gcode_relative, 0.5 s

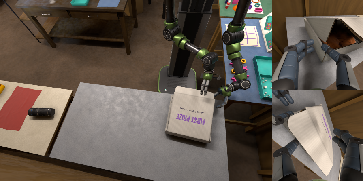R 530 96 963, 86 -9 -50, 44 -36 82, 81, tips 0 -50 145, 12 49 147, -12 48 147. L 571 198 879, 82 -48 -30, -50 -86 1, 20, tips 0 19 146, 12 -17 147, -12 -18 146. Base. Camera 1068 -212 1943, -45 -15 -88, -15 98 -9

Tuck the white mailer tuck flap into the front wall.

T1 G91 G1 X1.1 Y0.1 Z23.4 A0.0 B0.0 C0.0 S81.5
T2 G91 G1 X0.0 Y0.0 Z0.0 A0.0 B0.0 C0.0 S18.1
